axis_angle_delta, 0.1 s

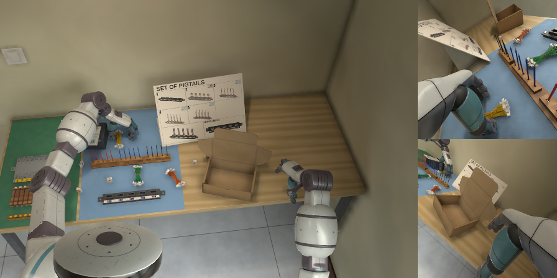R 791 -366 968, 7 6 -100, 81 58 9, 119, tips 21 -14 152, 30 128 154, 6 131 154. L 902 440 832, -7 11 -99, -50 86 13, 60, tips 21 -18 153, 30 -98 154, 5 -99 155. Base. Camera -200 -341 2403, 60 19 -78, 31 -95 1

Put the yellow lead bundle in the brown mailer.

right position: -0.1 0.0 0.0; thumb: 0.0 0.1 0.0; index: 0.0 0.2 0.0; middle: 0.0 -0.1 0.0
left position: -0.1 0.0 -0.8; rotation: 0.34 -0.94 -0.02 0.2; gripper: 6.0; thumb: 0.0 0.0 0.0; index: 0.0 0.0 0.0
base: 0.0 0.0 0.0
